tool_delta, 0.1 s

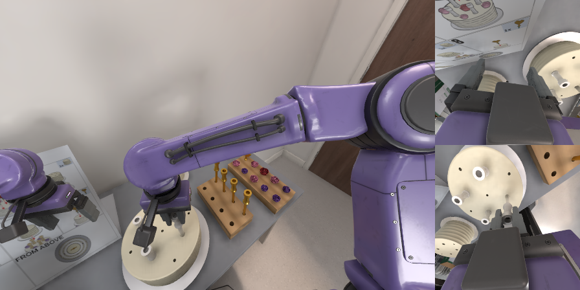R -108 384 172, 0 100 0, 99 0 12, 23. L -405 420 184, 0 100 0, 98 0 21, 94. Base. Camera 592, 0 63 77, 100 0 0

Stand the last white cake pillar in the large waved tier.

R499500537500500500477 L501500501 B500500500
